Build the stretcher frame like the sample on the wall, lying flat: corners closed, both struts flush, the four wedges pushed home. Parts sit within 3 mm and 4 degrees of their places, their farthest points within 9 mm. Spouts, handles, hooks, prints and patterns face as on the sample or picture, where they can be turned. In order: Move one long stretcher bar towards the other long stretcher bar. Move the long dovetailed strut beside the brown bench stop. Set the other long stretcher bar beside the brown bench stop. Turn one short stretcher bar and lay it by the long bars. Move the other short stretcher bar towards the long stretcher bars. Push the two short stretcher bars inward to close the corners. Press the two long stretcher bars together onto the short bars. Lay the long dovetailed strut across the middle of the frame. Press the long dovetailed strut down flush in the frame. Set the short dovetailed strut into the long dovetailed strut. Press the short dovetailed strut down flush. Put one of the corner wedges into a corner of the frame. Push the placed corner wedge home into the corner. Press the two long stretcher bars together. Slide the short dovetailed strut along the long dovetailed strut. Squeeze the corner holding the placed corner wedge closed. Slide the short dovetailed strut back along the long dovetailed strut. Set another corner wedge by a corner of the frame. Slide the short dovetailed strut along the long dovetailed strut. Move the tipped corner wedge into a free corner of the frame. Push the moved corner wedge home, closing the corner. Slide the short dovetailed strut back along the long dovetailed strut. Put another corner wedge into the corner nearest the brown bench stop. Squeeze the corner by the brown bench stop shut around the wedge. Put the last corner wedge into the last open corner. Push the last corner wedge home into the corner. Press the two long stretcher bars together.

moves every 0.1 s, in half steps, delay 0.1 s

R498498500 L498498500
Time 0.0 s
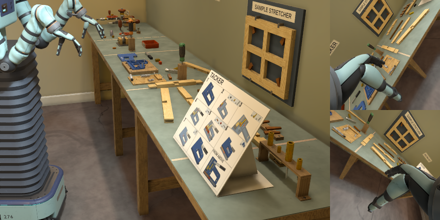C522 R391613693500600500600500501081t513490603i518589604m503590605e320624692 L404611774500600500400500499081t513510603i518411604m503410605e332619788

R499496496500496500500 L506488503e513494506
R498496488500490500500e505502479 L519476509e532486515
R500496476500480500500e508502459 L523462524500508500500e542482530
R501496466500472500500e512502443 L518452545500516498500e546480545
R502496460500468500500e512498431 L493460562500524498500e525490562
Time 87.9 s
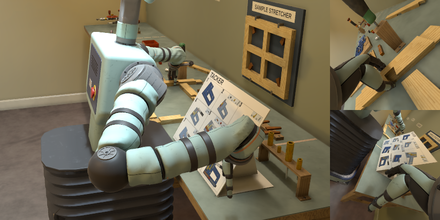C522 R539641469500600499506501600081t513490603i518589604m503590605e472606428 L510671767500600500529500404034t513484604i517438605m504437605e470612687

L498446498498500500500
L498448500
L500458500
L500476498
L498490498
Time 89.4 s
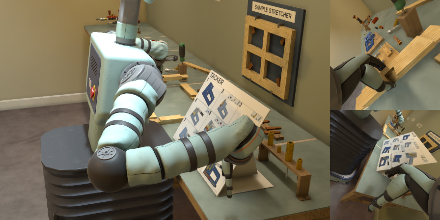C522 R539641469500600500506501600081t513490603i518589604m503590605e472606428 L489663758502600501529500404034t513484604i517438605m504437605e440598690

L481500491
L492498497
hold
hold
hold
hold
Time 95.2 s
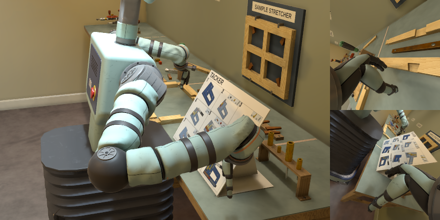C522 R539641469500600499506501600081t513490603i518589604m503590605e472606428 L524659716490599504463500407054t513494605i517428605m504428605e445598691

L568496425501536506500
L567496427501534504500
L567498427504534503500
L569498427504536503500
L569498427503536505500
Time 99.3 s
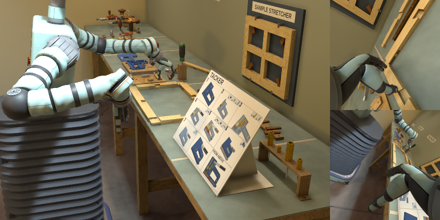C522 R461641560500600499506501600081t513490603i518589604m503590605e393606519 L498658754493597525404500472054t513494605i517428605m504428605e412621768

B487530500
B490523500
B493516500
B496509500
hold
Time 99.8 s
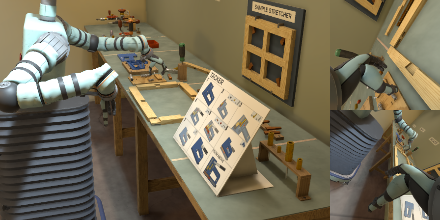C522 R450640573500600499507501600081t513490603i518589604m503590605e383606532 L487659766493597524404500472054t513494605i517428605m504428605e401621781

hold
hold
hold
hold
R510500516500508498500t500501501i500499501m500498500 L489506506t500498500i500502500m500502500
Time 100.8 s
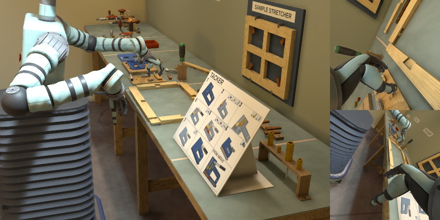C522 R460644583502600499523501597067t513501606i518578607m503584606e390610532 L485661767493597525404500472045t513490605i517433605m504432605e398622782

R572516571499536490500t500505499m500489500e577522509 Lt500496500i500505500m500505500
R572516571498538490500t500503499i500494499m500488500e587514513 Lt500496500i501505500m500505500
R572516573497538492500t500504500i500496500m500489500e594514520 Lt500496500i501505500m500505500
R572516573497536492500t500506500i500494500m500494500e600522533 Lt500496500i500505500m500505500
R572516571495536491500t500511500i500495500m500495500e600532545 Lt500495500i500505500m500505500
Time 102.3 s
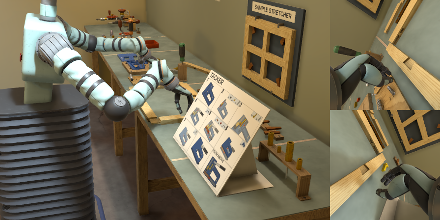C522 R520660638507597476595501532019t513524604i518555605m504555605e457633579 L485661767493597525404500472002t513470605i518456606m504455606e398622782

R503498505t500503500i500496500m500495500 Lt500494500
R498496500500500498500t500503500i500496500m500495500 Lt501493498i499503499m500502499
Rt500503500i500496500m500495500 Lt500496498i500501499m500501499
Rt500503500i500496500m500495500 Lt500498499i500501500
Rt500503500i500496500m500495500 Lt501496499i500502500
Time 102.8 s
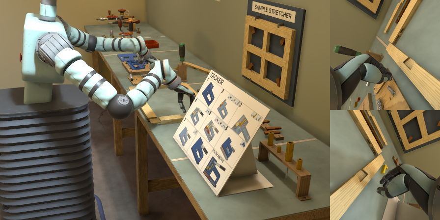C522 R522660641507597475596500529008t513528604i518549605m504548605e458634583 L485661767493597525404500472000t512466605i518459605m504459605e398622782

Rt500503500i500495500m500495500 Lt501495498i500502499
Rt500504500i500495500m500497500 Lm500501500
R498502498 L498500498
R501518496t500504501 L498516498500498500500t501495499i499503499
R501534494t500504500 L500532498
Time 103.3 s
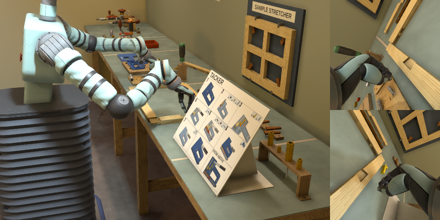C522 R523661641507597475596500529000t513532604i518543606m504542605e458634583 L485661767493597525404500472000t512466604i518458605m504459605e398622782

R499538496t500506498i500495498m500498499 L500538498
R498536498t501515493i499489495m500495497 L498536498
R497528504t501507497i499494498m500497499 L499528496
R495520509t501503499i499497499m500499500 L501520490t501496499
R491510517 L503508482
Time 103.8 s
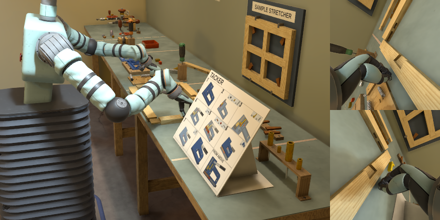C522 R523671640507597475596500529000t512536604i518542605m503540604e456637583 L485671767492597525404500471000t512465605i518458605m504459605e398626780

R491500521t500502499i500497499 L503500478
R491496521 L505496477i500503499
R491496523 L504496476
R489496523 L497496477
R487496522500502500500 L491496478
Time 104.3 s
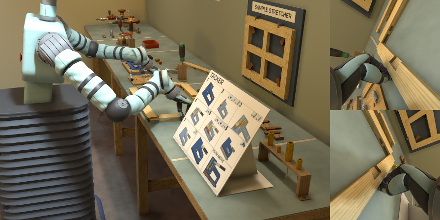C522 R521672646508597475596500529000t512534604i518541605m503540605e456638587 L487672762492597525404500471000t512465605i518458605m504459605e400628777

R485498522 L491496480t501497498
R485498522 L492496483
R482498528 L497498477t501496498
R481498532i501499500 L502498472
R481498534t501503499 L504498476
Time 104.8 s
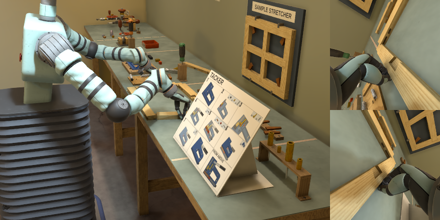C522 R518672650507596475596500527000t512534604i517541605m503540605e455640591 L485672759492596525405500470000t512466604i517458605m504459605e400630777

R481498532
R482498528 L502498488
R483500532e503500519
R485500534
R485498532
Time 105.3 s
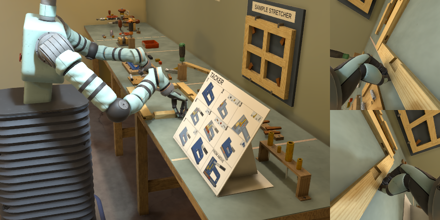C522 R516672655507596474596500527000t512534604i518541605m503540605e455641594 L485672758492596525405500470000t512466604i517458605m504459605e400630776

R491498521
Li501502499
Lt501496499
hold
R492498513 L502498486
R495498505 L499498496
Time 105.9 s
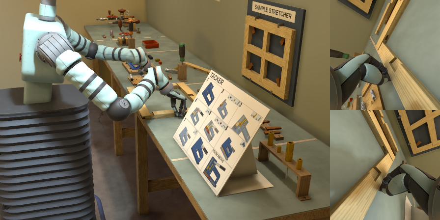C522 R515672657507596475596500527000t512533604i518541605m503540605e455641596 L485672758492597525405500470000t512466604i517459605m504459605e400630776

R499496496 L497496504
R501486490 L495488509
R502474486 L494474511t500497499
R499456490 L495456507
R499444496 L496444501e508474511
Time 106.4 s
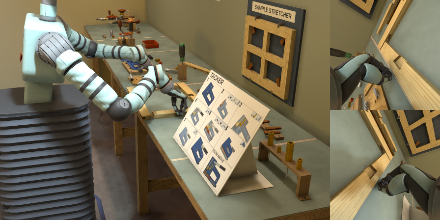C522 R515669655507597475596500528000t512534604i519542605m503540605e456641594 L484669760493597524404500471000t512466604i519458605m504459605e399629778

R498444500 L498446500
R498456500 L500456500
R500476500i499498499 L500474498t501496499
Rt500503499 L498490498
hold
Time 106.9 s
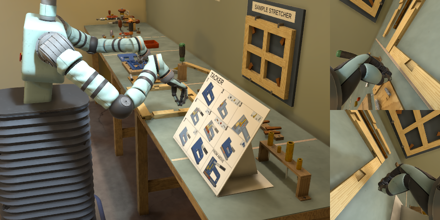C522 R515658655507597475596500528000t512534604i518541605m503540605e458639596 L484658760493597525404500471000t512466604i519458605m504459605e401623780

hold
R483496504502492500500
R470496512506486501500t501503499e496502485
R455496520508478503500
R441498528510470503500
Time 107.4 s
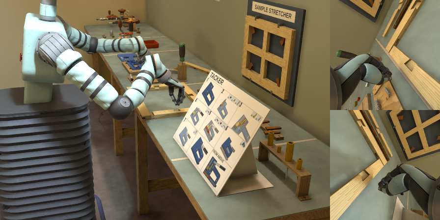C522 R511658657509597478594500535000t512534604i518542605m503540605e457639594 L484659760492597525404500471000t512465604i519458605m504459605e401624780

R435498531509468505500
R433496533509466507500
R433496533511466508500
R433498533511466508500 Li499503499
R433498533509466509500
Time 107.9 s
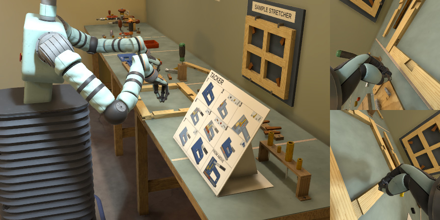C522 R494658666509599490578500562000t512534604i518542605m503540605e453642590 L484659760492597525404500471000t512465604i519458605m504459605e401624780

R435496533509466509500
R434496535509464509500
R432498534506464511500
R433498533506466511500
R435496533506466511500
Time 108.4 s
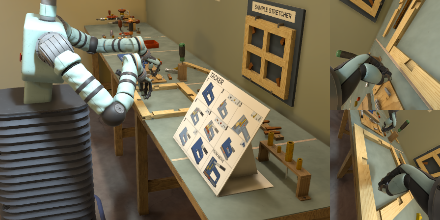C522 R475658677502600499553500585000t512534604i518542605m503540605e451644590 L484659760492597525404500471000t512466604i518458605m504459605e401624780

R435496533506466511500
R434498535504466513500
R434498535504466513500
R434496535504466513500t501503499
R436496533502466512500
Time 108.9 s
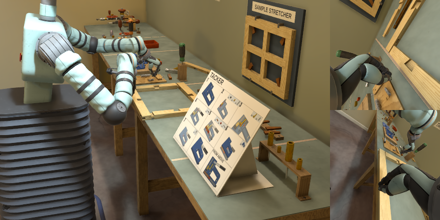C522 R457658687491600502523500597000t512534604i518542605m503540605e452645595 L484659760492597525404500471000t512466604i518458605m504459605e401624780

R436498533500466512500e502504541
R434498535500466512500
R434496535500466512500
R436496533501466510500
R441496530501470510500
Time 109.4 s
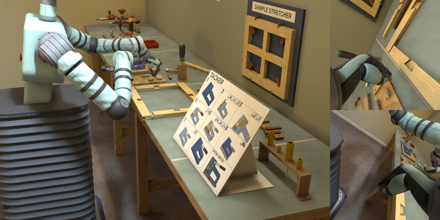C522 R439658696480598497491501600000t512534604i518542605m503540605e453645607 L484659760492597525404500471000t512466604i518458605m504459605e401624780

R454496524499478508500
R469498516499484506500
R485498506
hold
hold
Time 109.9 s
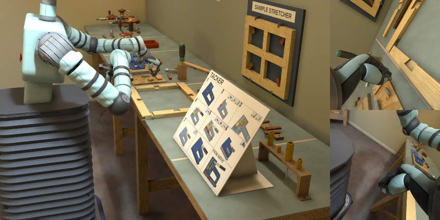C522 R430658701475597493475501597000t512534604i518542605m503540605e453644615 L484659760492597524404500471000t512466604i518458605m504459605e401624780

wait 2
B504498500
B514493501
B528486502
B539480502
B543478502
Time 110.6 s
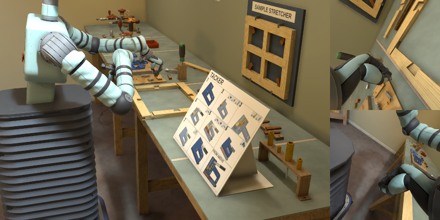C522 R435658701476597493475501597000t512534604i518542605m503540605e460644614 L489658760493597524404501471000t512466604i518458605m504459605e408624779

B540479502
B532484501
Li500502499 B518491501
hold
hold
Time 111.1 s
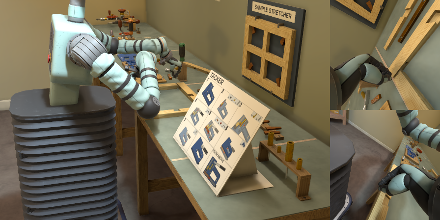C522 R459658696475597493474500597000t512534604i518542605m503540605e481644611 L512659756492597525405499470000t512466604i518458605m504459605e427624776

Rt501504499i499497499
hold
Rt500503499i500497499
hold
hold
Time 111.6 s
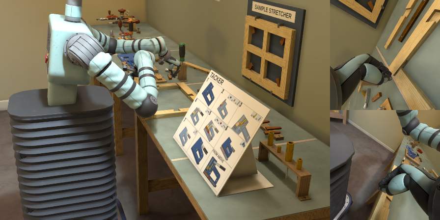C522 R457658697475597493474500597000t512534604i518542605m503540605e481644611 L510659756492597524405500470000t512465604i518458605m504459605e427624775

Li499503499
Rt501503499
Rt501504500i499497499
R499504496 L503498494500504500500
R495512491t501504499 L506496489500510500500
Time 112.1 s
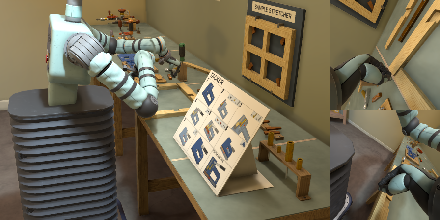C522 R457658697475597493474500597000t512534604i518542605m503540605e481644611 L510659756492597524405500470000t512465604i518458605m504459605e427624775

R493514491 L511496483500518500500
R495506493t501503499i500497499 L516498476500526500500
L520498473500532500500
L522498471500536498500
L522498471500536498500
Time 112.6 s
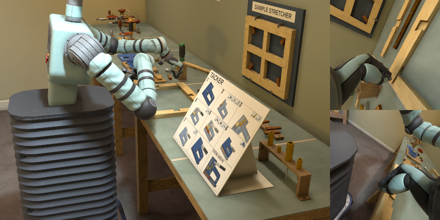C522 R456661696475597493474500597000t512535604i518542606m503540605e479646609 L514659752497597525401499490000t512465604i518458605m504459605e428623775

L522496471500534500500
L522498471500534500500
L523498469500536500500
L523498469500536500500
L522498471500536498500
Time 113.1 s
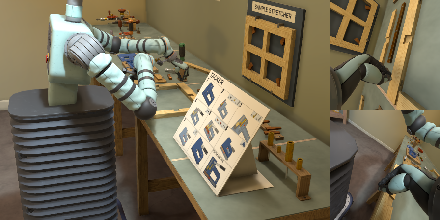C522 R456661696475597493474500597000t512535604i518542606m503540605e479646609 L521659744506597525403500523000t512465604i518458605m504459605e432622774

L522496471500536498500
L522498471500534500500
L522498471500534500500
L522498471498536500500
L522496471500536500500
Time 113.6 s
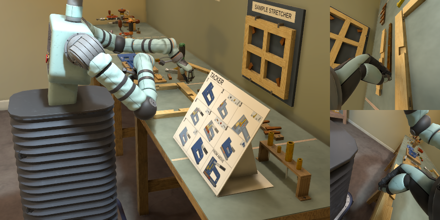C522 R456661696475597493474500597000t512535604i518542606m503540605e479646609 L528660736514597522416500554000t512465604i518458605m504459605e437620771

L521498469500536500500
L522498471500536500500
L522498471500534500500
L522498471500534498500
L522498473500536498500
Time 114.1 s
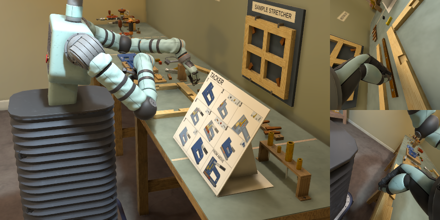C522 R456661696475597493474500597000t512535604i518542606m503540605e479646609 L535660728520597515439500579000t512465604i518458605m504459605e445619764

L522498473500534500500
L522498473502532500500
L517498478502528498500
L511496483500520498500
L506496489500512500500
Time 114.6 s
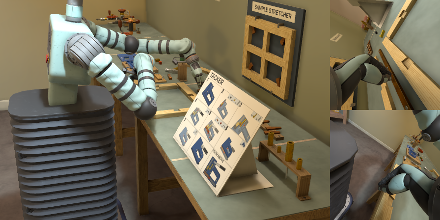C522 R456661696475597493474500597000t512535604i518542606m503540605e479646609 L542661721524597509467500594000t512465604i518458605m504459605e454617754

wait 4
Li500502499
hold
hold
hold
Rt500503499
hold
R498502500 L496500499
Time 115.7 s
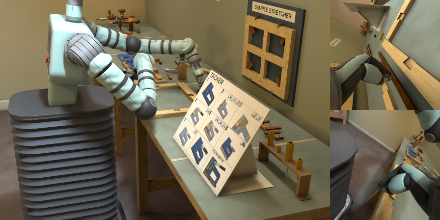C522 R456661696475597493474500597000t512535604i518542606m503540605e479646609 L543661720525597507472500596000t512465604i518458605m504459605e456617751

R498518500 L496516499
R498530500 L496530499
R498534500 L498534500
R498534498 L496532499
R500530498e479516495 L494528497
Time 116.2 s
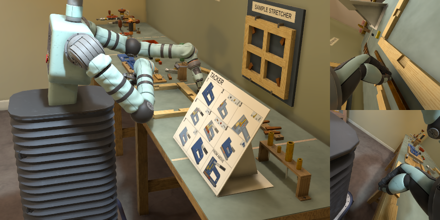C522 R456668696475597493474500597000t512535604i518542605m503540605e476648608 L543668720525597507472500596000t512465604i518458605m504459605e456619750

R506522501 L490522497
R512510504500500500500 L484510496
R518502505 L479500495
R519498505 L479496493i499503500
R518496503 L479496493
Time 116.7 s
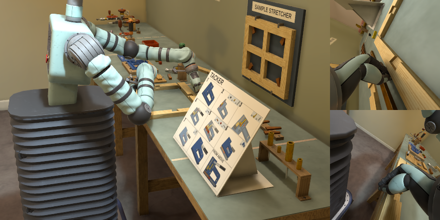C522 R459672697475597493474500596000t512535604i518542605m504540605e474650608 L540672719525597507471500596000t512465604i518458605m504459605e454623751

R520498503 L479498493i500503499
R520498503500502500500m500499499 L479500493
R516498502500502500500
Lt501495498i500505498
Rm499498499 Lt502486495i500510496m500504498
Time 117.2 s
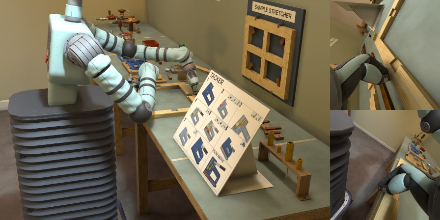C522 R460672697475596493472499596000t512535604i518542605m505542606e475649609 L537671718525596507471500596000t512465604i517457605m504459605e451624753

Lt503478490i499516493m500507496
R512498500 L490504497t504477489i499517492m501507496
R502498498 L500502500
R492494497 L508496503
R486486496 L511488506
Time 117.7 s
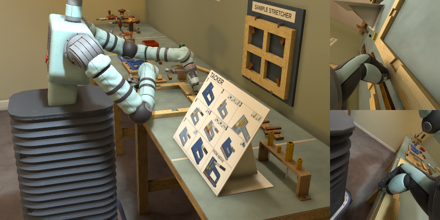C522 R460672697475597493473500596000t512535604i518542605m504542605e475649608 L538671718525597507471500596000t512461603i517458605m505460605e452623752

R486474496 L512476504
R490456497t501503499 L506456501
R494444497e523480511 L500446500t502485492i499513494m498504497
R496446499e520480513 L498448500t501493497i500507497m498501499
R498460500 L496460497t500501500i501502500m498499501
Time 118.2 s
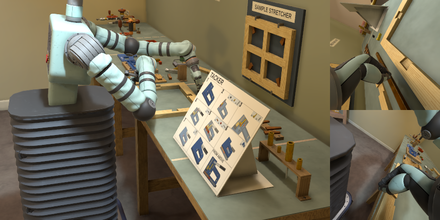C522 R458662696475597493474500597000t512535604i518542605m504541605e478647609 L540662719525597507472500596000t511462603i516457605m504460604e454619753

R500478500 L496478497m500499501
L498492498t500501499
R498498498
hold
Li500502500
hold
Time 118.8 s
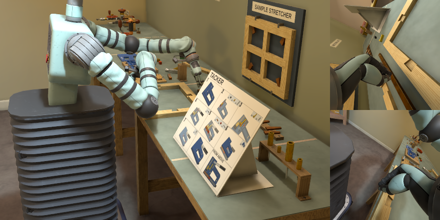C522 R458659697475597493474500597000t512535604i518542605m504541605e481644610 L540659719525597507472500596000t512464603i518458606m503459605e454617754

R501500490 L497498508
R503502478 L493500521500502500500
R507502465500502500500 L491504535500504500500
R511504453 L489504545500506500500
R509506455 L490504541
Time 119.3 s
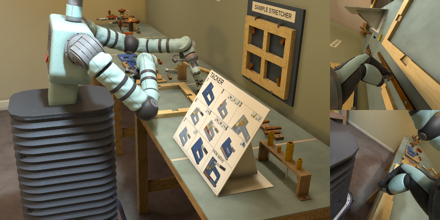C522 R459659692475597494475500597000t512535604i518542605m504541605e481645606 L540659724525597507473500596000t511465603i518459605m503459605e453617756

R505504466500502500500 L491504531500504500500m500501500
R503502480e494506483 L493500517m500501499
Re496504497
Lt501498500
L498496500
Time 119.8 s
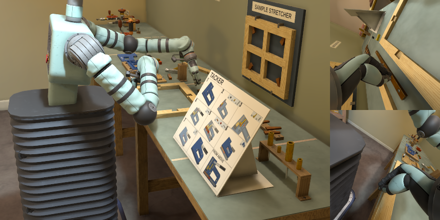C522 R461661685475597494476500597000t512535604i518542605m504541605e480646598 L538661731525597506476501597000t511465603i518459605m503459605e452617758

hold
R498508500 L498508500
R498524500 L498524500
R498532500 L498532498
R498532500 L498532498
R498532498 L496530499
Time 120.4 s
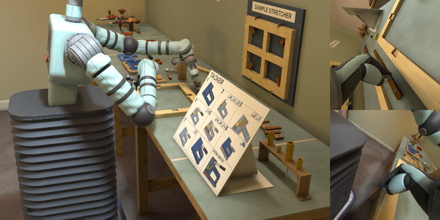C522 R461665685475597494476500597000t512535604i518542605m504541605e477648597 L538665731525597506476500597000t512465603i518459605m503459605e452619756

R500528498 L494528499
R506518501e488510502 L490518497t500499499
R514506504 L485504494
R514500504 L481498495e488502514
R514496502 L482498495502500500500
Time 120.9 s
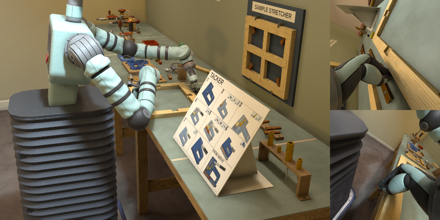C522 R463672685474596494476500597000t512535604i518542605m504541605e474651597 L537672731525597506476500597000t511465603i518459605m503459605e451623755

R512496502 L486498496
L489498492500500500500
Li501497501
L494504497
hold
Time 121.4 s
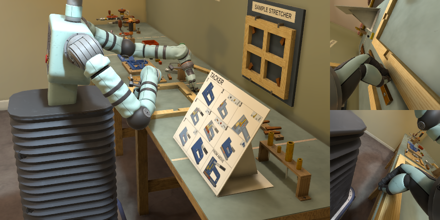C522 R464672686475597494475499597000t512534604i518542605m504539604e474650597 L535671731525597507476500597000t510467603i518462604m503459605e449622758

hold
R510498503 L490504497t501498499
R514498504 L488504496
Li502496501
R512496502498502498500 Li502495502
Lt501497499
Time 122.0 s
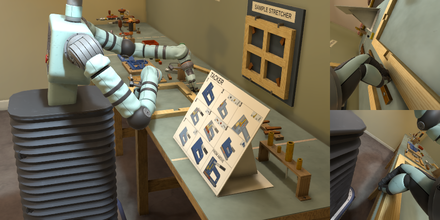C522 R464672686475597494474499597000t513534604i518542605m504539604e474650597 L535671731525596507475500597000t510468603i518464603m503459605e449623758

Lt501497499
R512498504 Li502493502
R512498504 L489504494
R514498504 L487504492
L487502494
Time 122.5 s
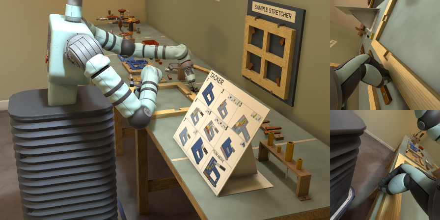C522 R464672686475597494474500597000t513534604i518542605m504539604e474650597 L534672731525596507476500597000t510468603i518465603m503459605e448623758

R514496502 L487502494t501497499i502492503
Lt501497499i503491503
R514498504
Lt501497499
R506498501 L497500493
R496496497 L506498499
